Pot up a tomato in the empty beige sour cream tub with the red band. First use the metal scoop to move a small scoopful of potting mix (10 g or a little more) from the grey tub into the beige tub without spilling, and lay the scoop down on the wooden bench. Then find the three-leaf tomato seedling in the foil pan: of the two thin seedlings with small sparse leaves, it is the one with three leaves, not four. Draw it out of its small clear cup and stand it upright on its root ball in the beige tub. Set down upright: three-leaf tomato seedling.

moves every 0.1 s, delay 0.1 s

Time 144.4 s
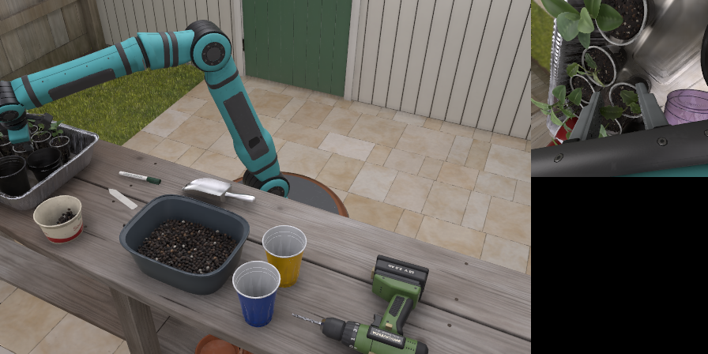C539 R322712562483585550528552420042

R501491502497500499500
R501487502494500498500
R501486502491500497500
R501486501486500496500
R501487502483500494500
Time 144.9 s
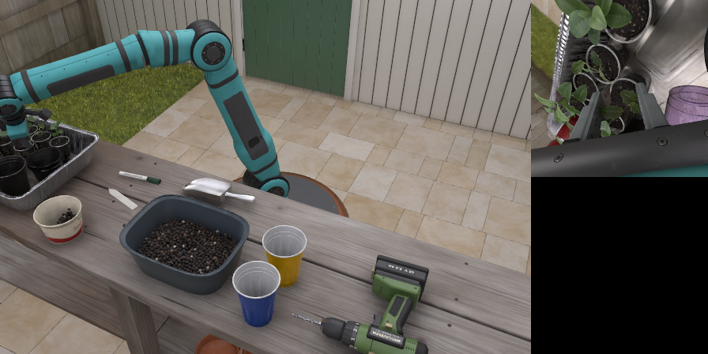C539 R322709563484587546529548417042

R501486502479500493500
R501481502479500493500
R500472502479500493500
R501467501481500494500
R501467501484500495500
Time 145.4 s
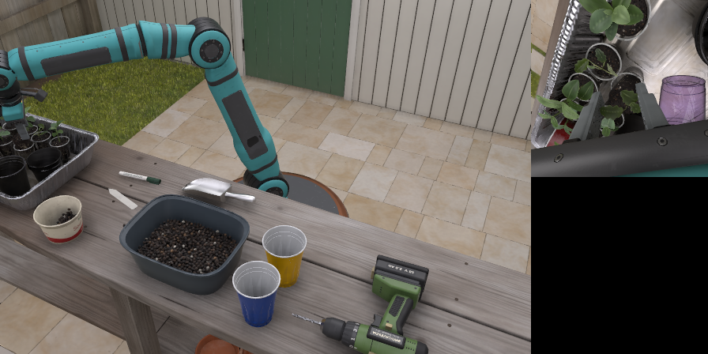C539 R322703563493597522532523408042

R501474501489500496500
hold
R501492501497500499500
hold
hold
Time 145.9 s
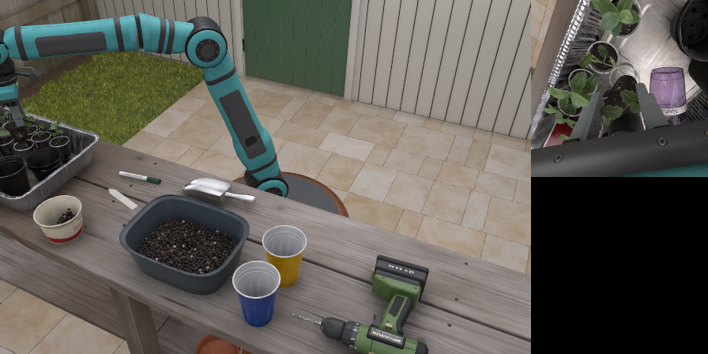C539 R322695564498600507532508406042

hold
hold
R503488497
R506478492
R512466482500497500500
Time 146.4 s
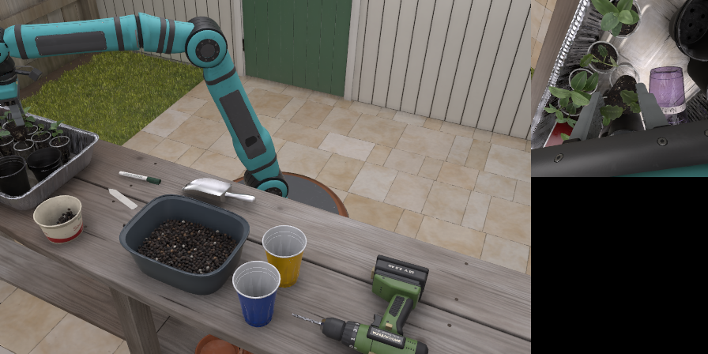C539 R322693563498600507532507406042

R519461472500493501500
R527466459500487501500
R534476448500481502500
R538488440500476502500
R539495436500474502500
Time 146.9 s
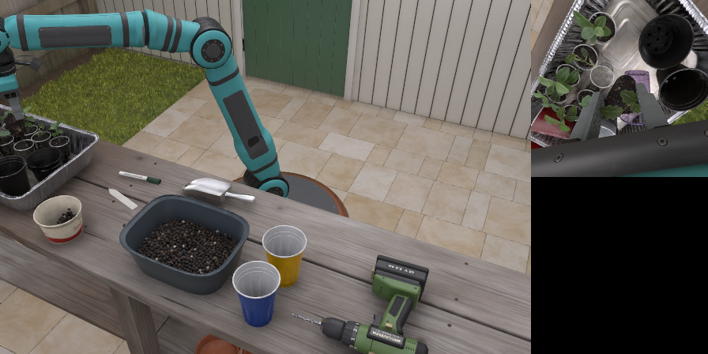C539 R330681549495600507546508411042

R540498435499473502500
R541499434499472502500
R541500434499472502500
R541500434499472503500
R541500434499472503500
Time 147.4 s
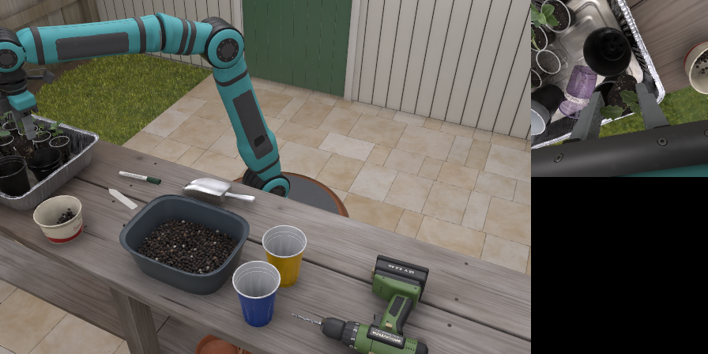C539 R344681526491599504572510432042

R541501434499473502500
R540505435499474502500
R539510438499475502500
R536517444499478502500
R532523451499482501500
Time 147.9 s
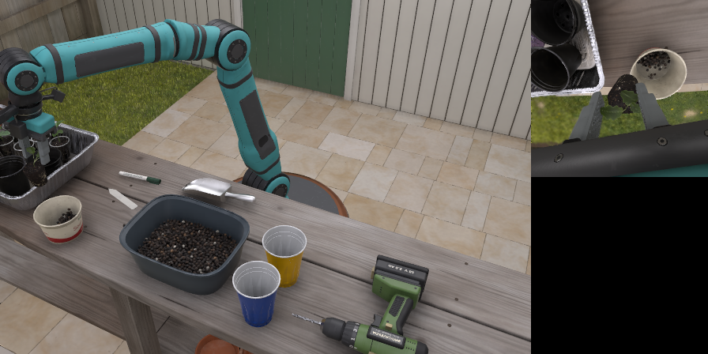C539 R359683500487599500592512462042

R525525461499487501500
R518523472499491500500
R511514484
hold
R503501498
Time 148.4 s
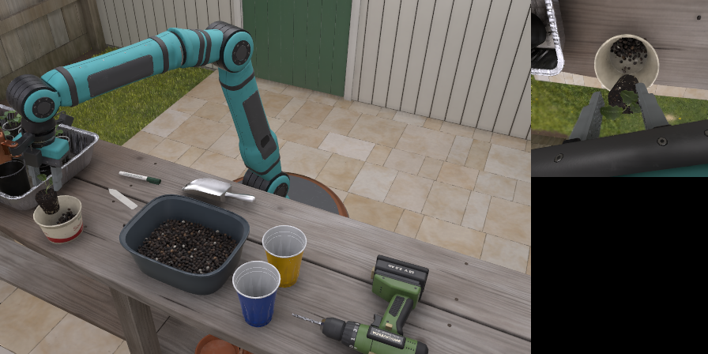C539 R368692484486599497597513480042

hold
hold
hold
R500501501500504500500
R499504501500508500500
R498508502500514500500
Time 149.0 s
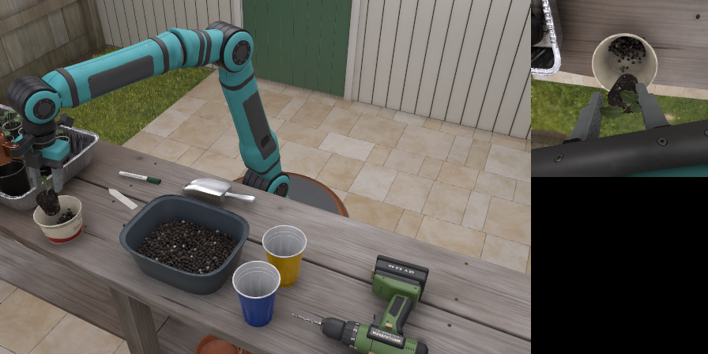C539 R369692484486599497597513479042

R498512503499518500500
R498519504500518501500
R499527503500515501500
R499534502
R500536501
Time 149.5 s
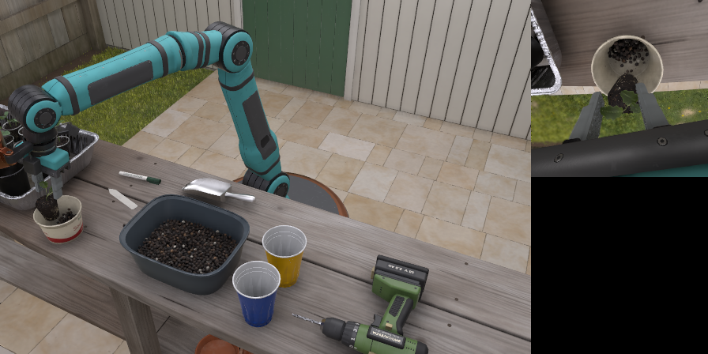C539 R367697485485599499591513461042

R501532501500502500500
R501526501
R502518501
R501513501
R501507501
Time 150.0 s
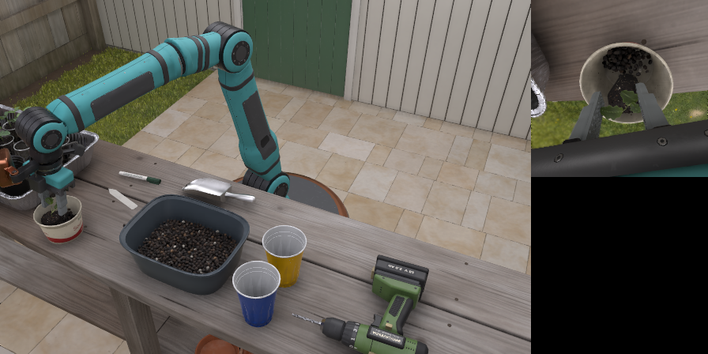C539 R367710485485599500589514456042

hold
R501501500
hold
hold
hold
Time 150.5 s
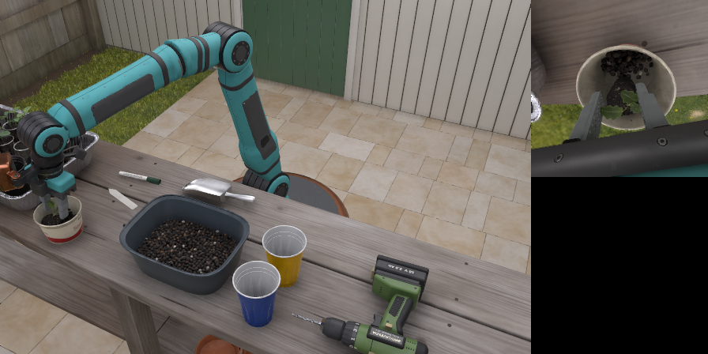C539 R367713485485599500589513456042

hold
hold
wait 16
R501498501500500500518
hold
hold
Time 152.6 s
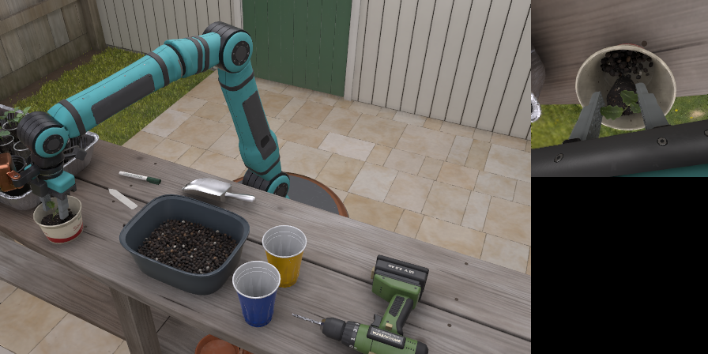C539 R367713485485599500589513456042

hold
R502496500
R502489500
R503480500
R503472501
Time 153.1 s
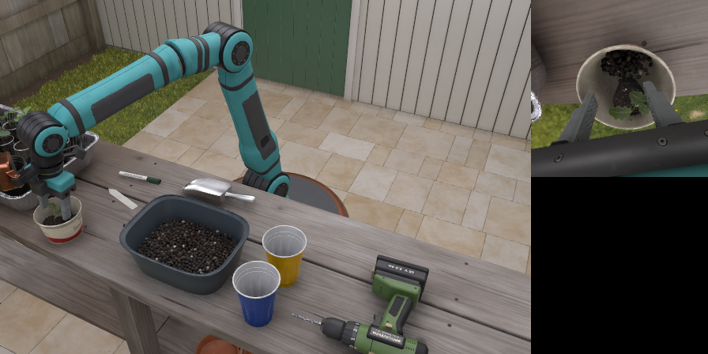C539 R367713485485599500589513456060

R504465501500500500504
R503455501
R503448500500500500506
R502443500
R501444500
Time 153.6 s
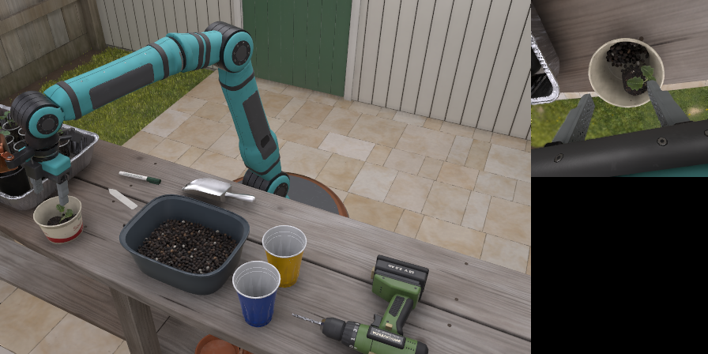C539 R368701485485599500589513456069

R501453501
R501465501
R501479501
hold
hold
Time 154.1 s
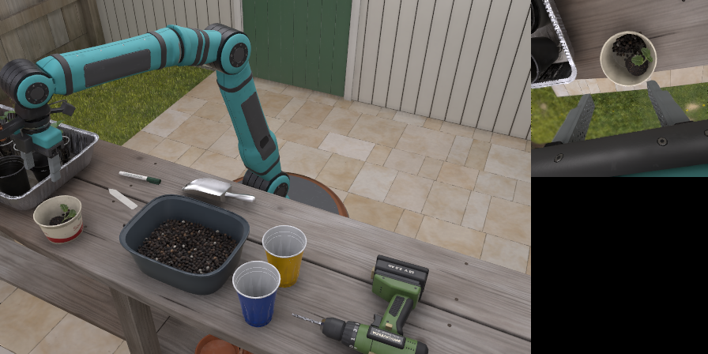C539 R368682485485599500589513456069

hold
hold
hold
hold
hold
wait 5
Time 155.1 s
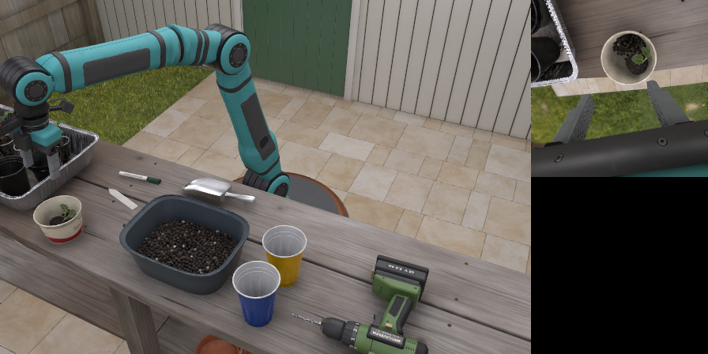C539 R368681485485599500589513456069

R503500500499503501500
R504501500498508502497
R506504499496514503500
R507505499494519504500
R509508498493525505497
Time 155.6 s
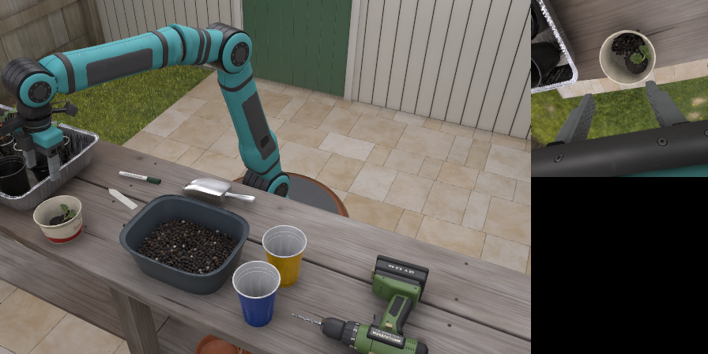C539 R369682485483599499584514447066

R511509498491529505500
R512510498491532506497
R512511498490534506500
R511511498490534507497
R512510498490534507500
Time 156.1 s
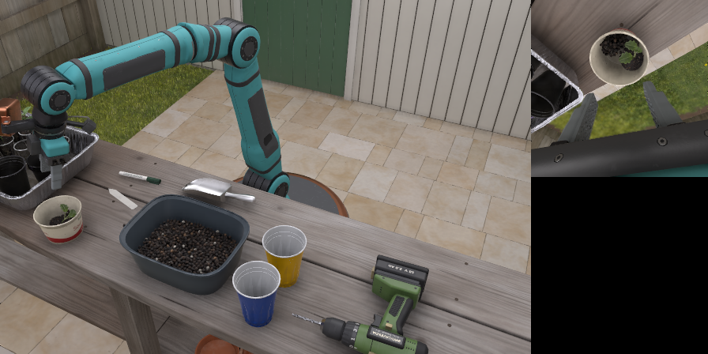C539 R372686484475597496555511417057

R512511499491534506497
R512511499491535506500
R512511499490535506497
R511512499490534506500
R507517500491531506497
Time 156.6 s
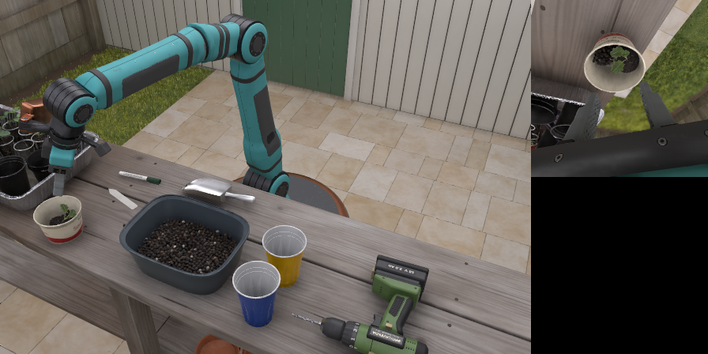C539 R377691483465594498510502401051

R502523500492528505500
R496530501494523504497
R492534502495518503500
R491532502497511502497
R491528502498506501500
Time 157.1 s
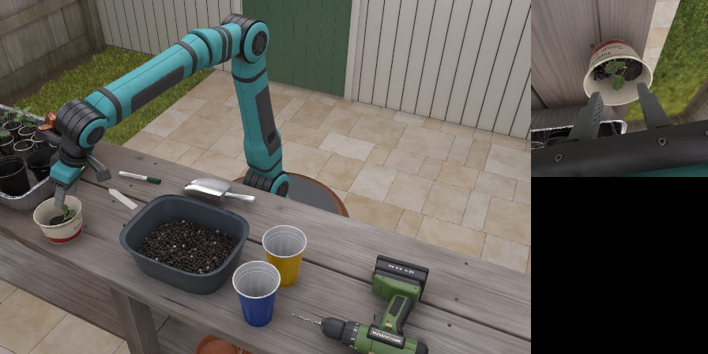C539 R376702483459591502476492403042

R491523502499503501497
R492520501
R494513501
hold
hold
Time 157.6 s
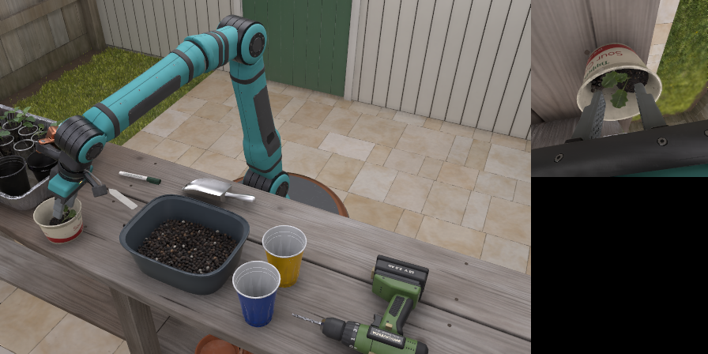C539 R372711483459591503473490404039

hold
hold
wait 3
R501499501
hold
R501499501500500500497
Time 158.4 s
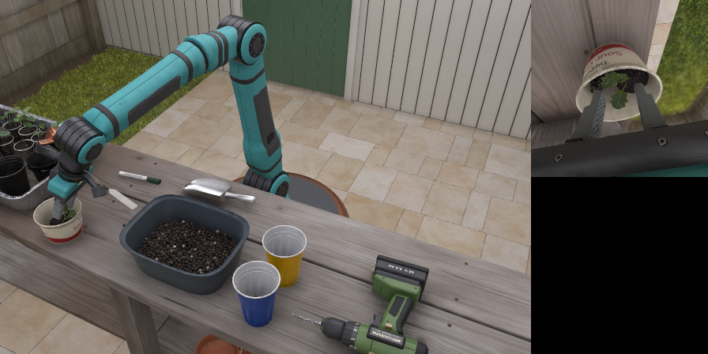C539 R372711483459591503473490404039

hold
R501499500500500500497
hold
R501499500500500500497
hold
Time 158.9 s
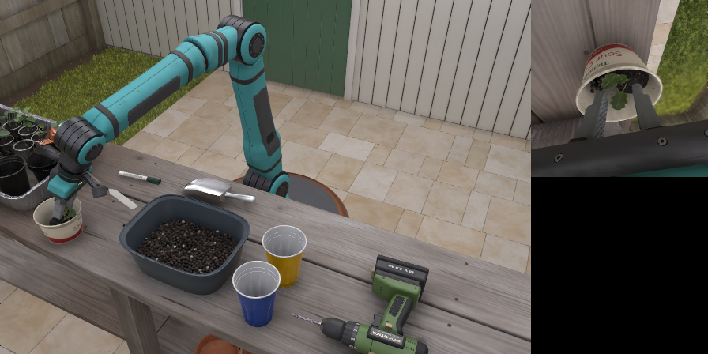C539 R372711483459591503473490404030

R501498501500500500497
hold
R501498501500500500497
hold
R501499501500500500497
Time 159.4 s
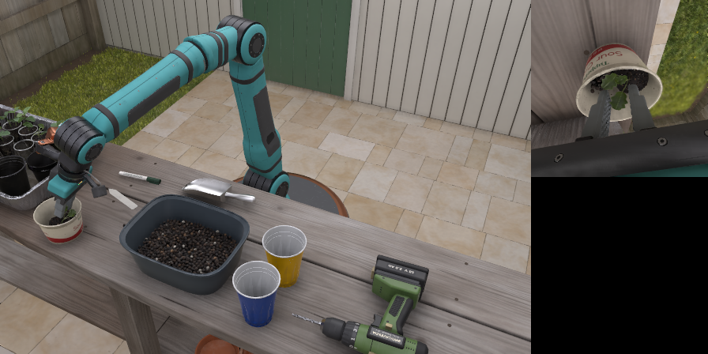C539 R372711483459591503473491404024

hold
R501499501500500500497
hold
R501499500500500500497
hold
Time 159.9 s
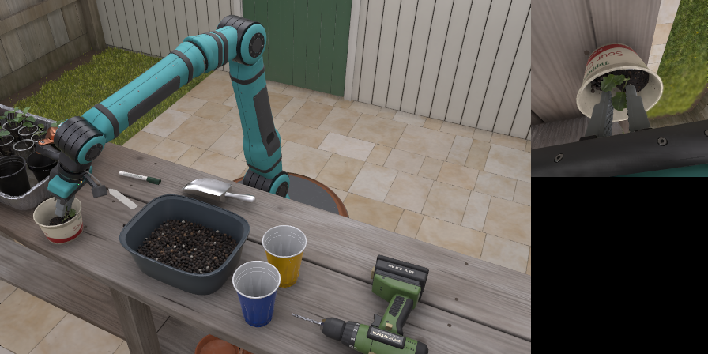C539 R372711484459591503473491404016

hold
hold
hold
hold
R500498501
R499495502500500497500
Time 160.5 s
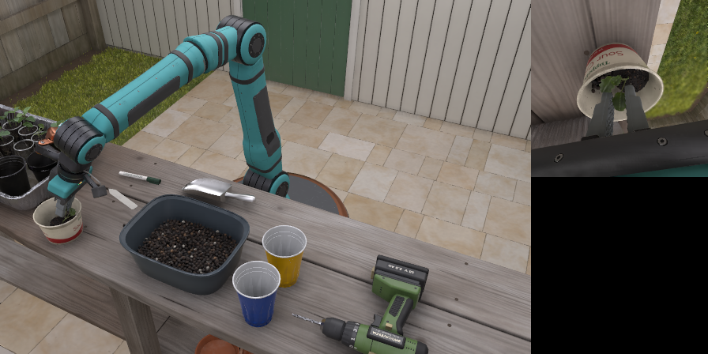C539 R372711483459591503473491404016

R497491503499500493500
R495487505499500489500
R493485507499500486500
R490484508499500483500
R489484509499500481500
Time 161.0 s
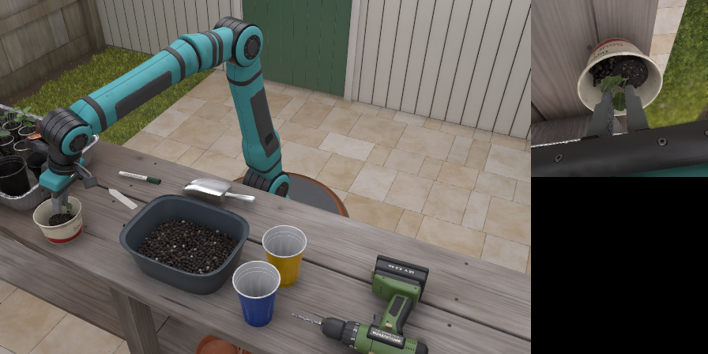C539 R371707485470595502472493404016

R488483509499500480500
R488482509499499481500
R490483508499499483500
R492486507499500487500
R496490504499500492500
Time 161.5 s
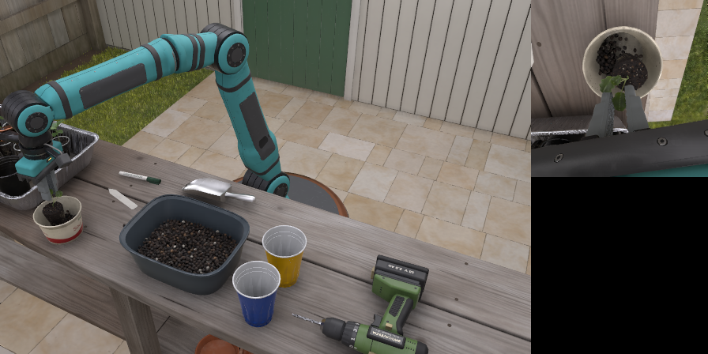C539 R366702488493600501471499404016

hold
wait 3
R501499501
hold
R501500501
hold
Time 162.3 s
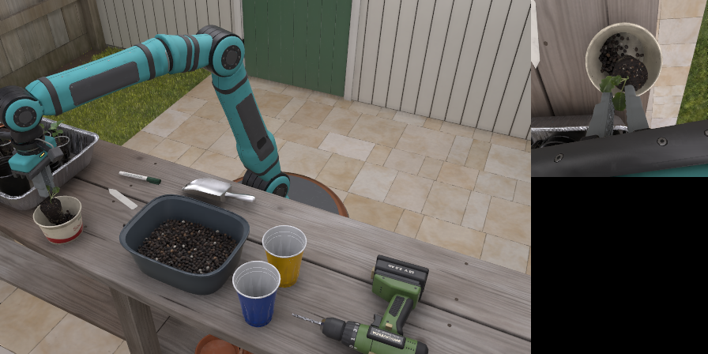C539 R365700489500600500471500404016

hold
R501499501
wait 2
R507503498500500502500
R513509496500500503500
R518514494499500505500
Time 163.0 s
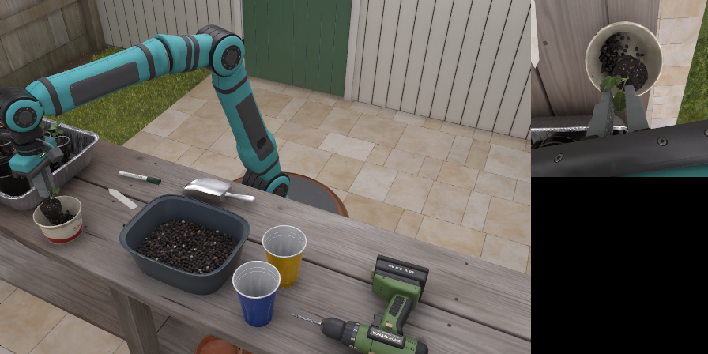C539 R365701489500600500471500404016

R519516494499500505500
R516516497
R513516499
R510513501500500501500
R507508504
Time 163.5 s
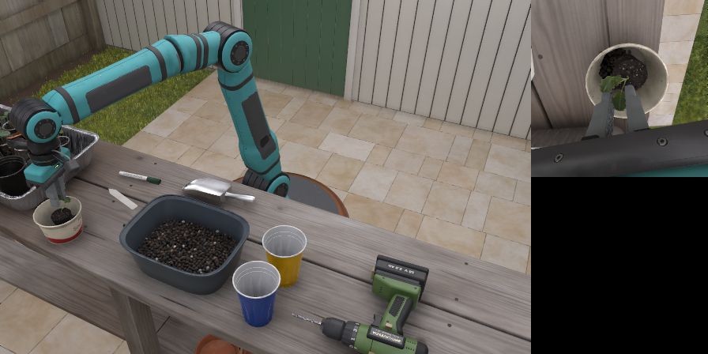C539 R371707487495600499471498404016

R505504505
R504502505
hold
hold
hold
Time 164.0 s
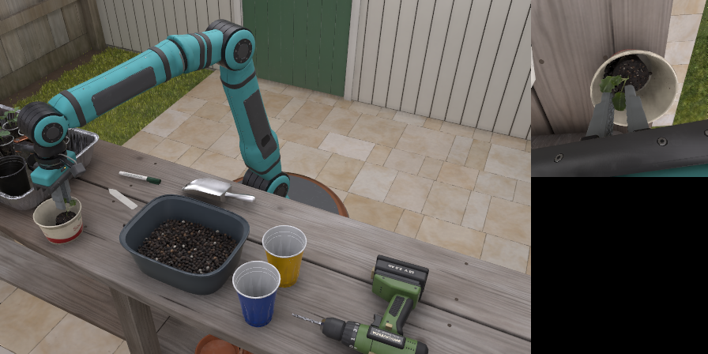C539 R372710488494600499471498404016

hold
hold
hold
hold
hold
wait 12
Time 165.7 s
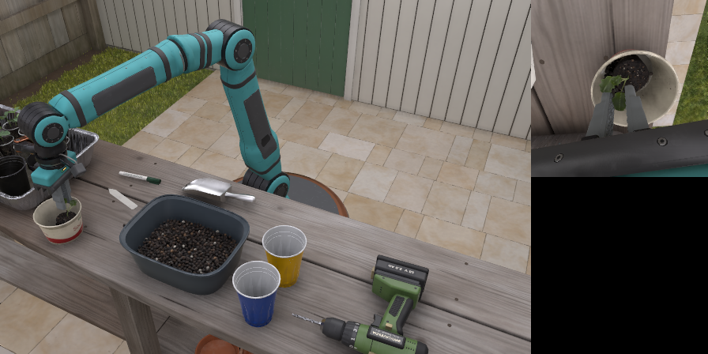C539 R373710488494600499471498404016

hold
hold
R501497501
R501496502499500501500
hold
R502497503
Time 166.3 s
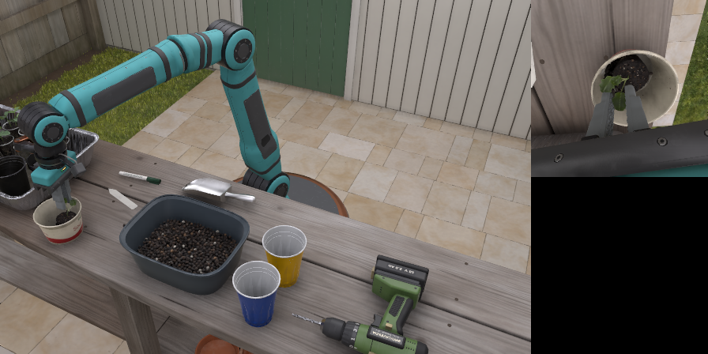C539 R372710488494600499471497404016

R502498504500500500500
hold
hold
R501499499
hold
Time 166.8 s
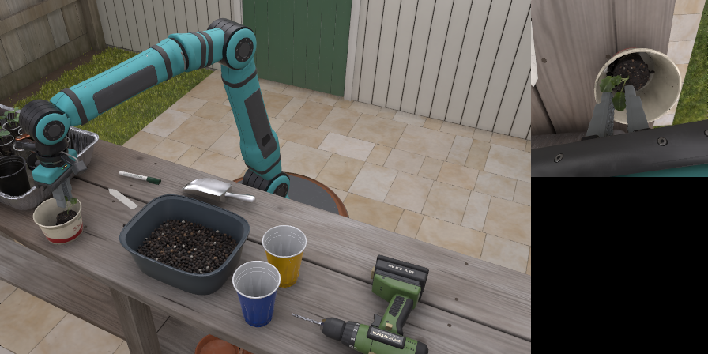C539 R373709489494600499471497404016

R501500499
R501500500
hold
R501499500
hold
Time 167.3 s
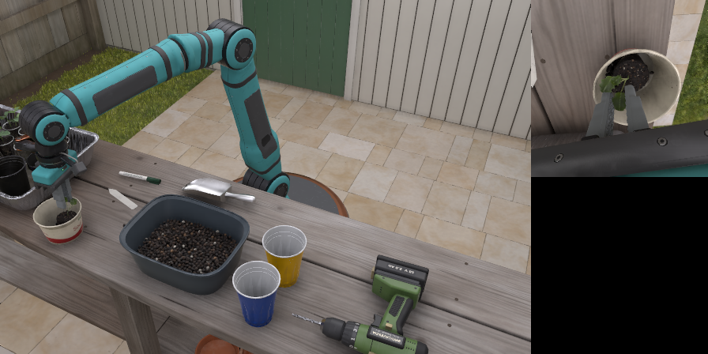C539 R373710489494600499471497404016

hold
hold
hold
R501498500
hold
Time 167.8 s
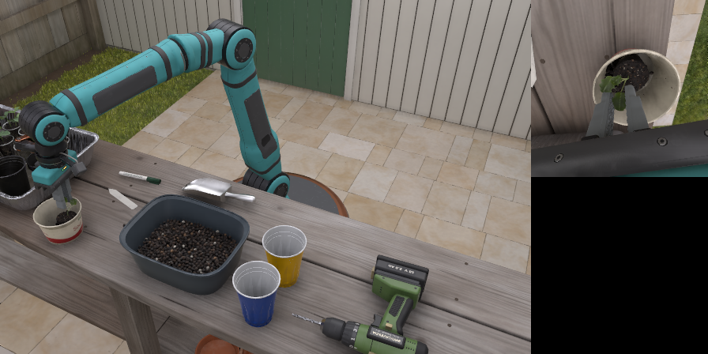C539 R373710489494600499471497404016

hold
hold
hold
hold
hold
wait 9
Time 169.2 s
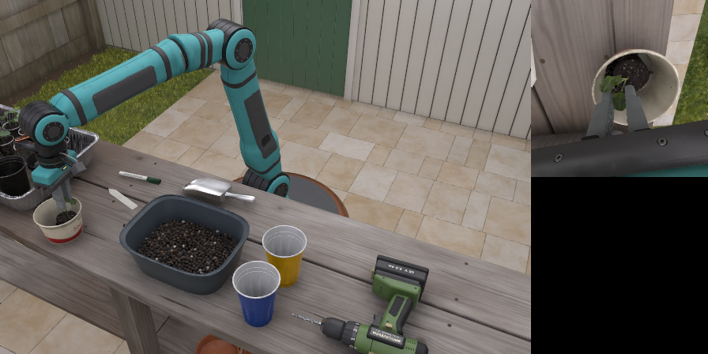C539 R373709489494600499471497404016

hold
hold
hold
hold
hold
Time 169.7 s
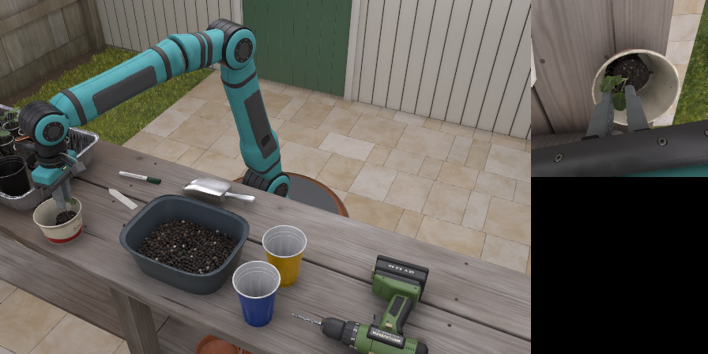C539 R372709489494600499471497404016

R501499500
R501499498
R501499497
R501499497500500500506
hold
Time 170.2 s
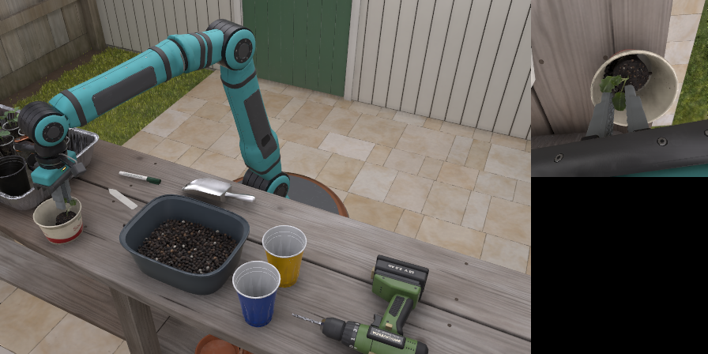C539 R372710488494600499471497404016

hold
hold
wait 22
R501499500500500500514
hold
hold
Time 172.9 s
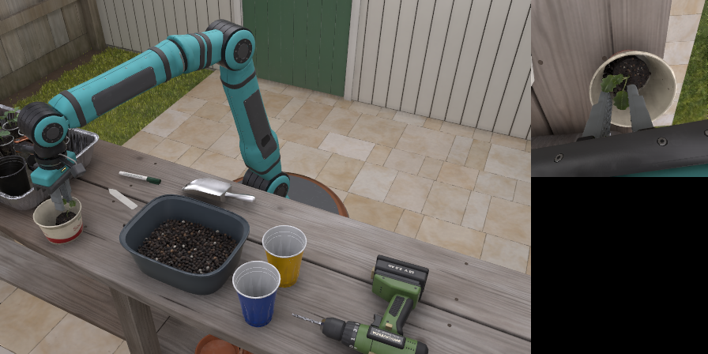C539 R372710488494600499471497404030

hold
hold
hold
hold
hold
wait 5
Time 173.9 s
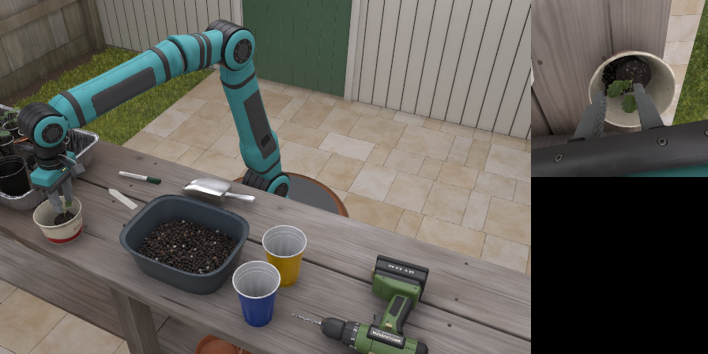C539 R372710487494600499471497404036

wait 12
R500498501500500500509
R498498502500500500518
R496498502
R495498503
hold
hold
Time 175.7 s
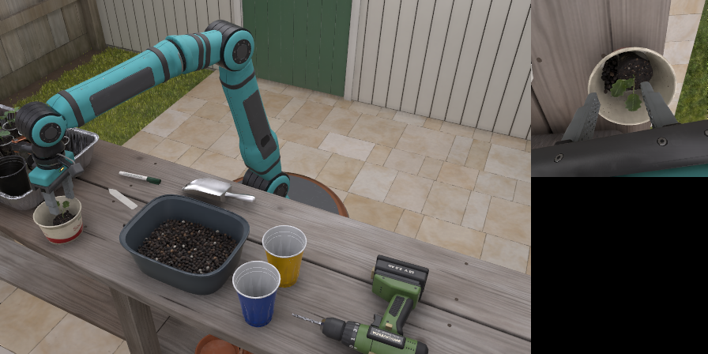C539 R371710488494600499471497404054

hold
hold
hold
hold
hold
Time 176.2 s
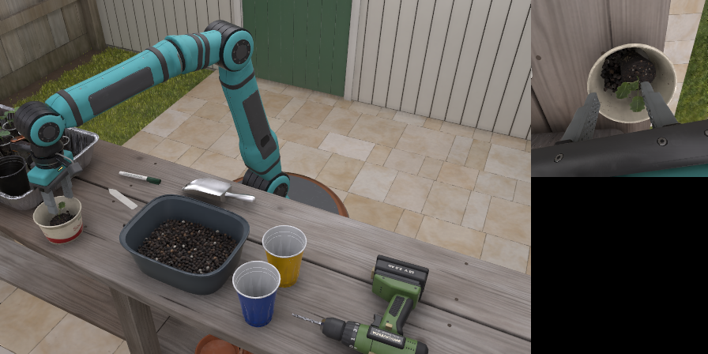C539 R370710488494600499471497404054

hold
hold
hold
hold
hold
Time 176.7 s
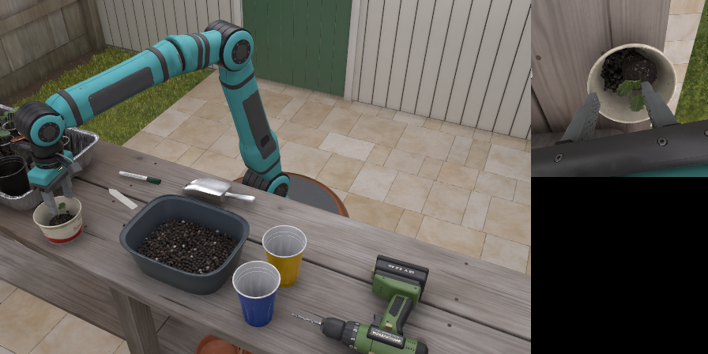C539 R371709488494600499471497404054

hold
hold
hold
hold
hold
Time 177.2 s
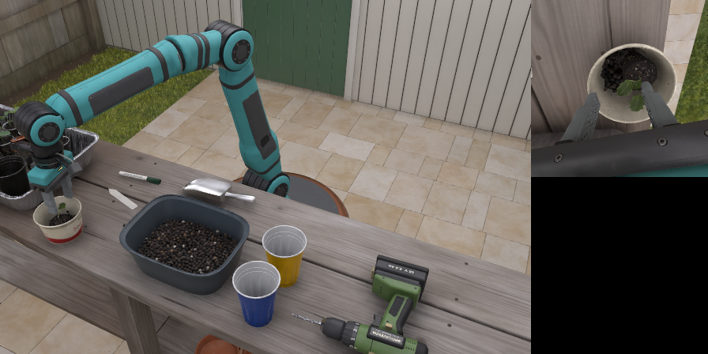C539 R371709488494600499471497404054

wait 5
R498499499502499495497
R495499497504497489500
R491500495505496484497
R491502495506495483500
R492502495505496485497
R495501496504497488500
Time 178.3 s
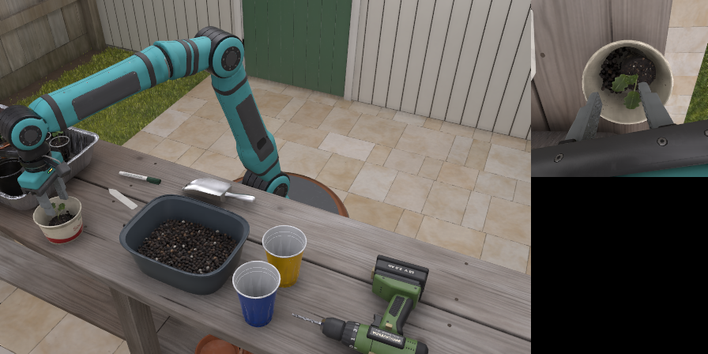C539 R368710487507600504475505403048

R497500497503498492497
hold
R501499499501499498497
hold
R501499500500500500497
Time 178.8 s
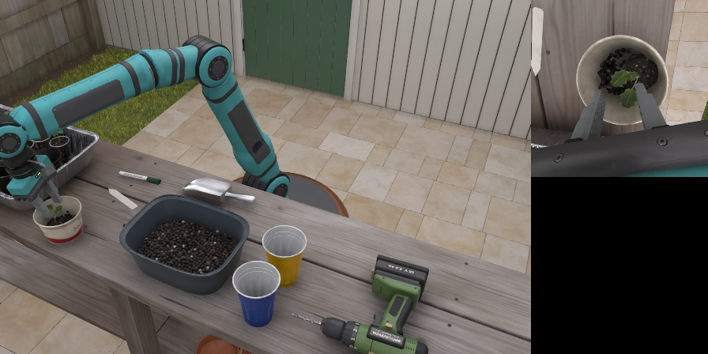C539 R366711486519598508479512403039

hold
R501499501500500500497
hold
R502498500500500500497
hold
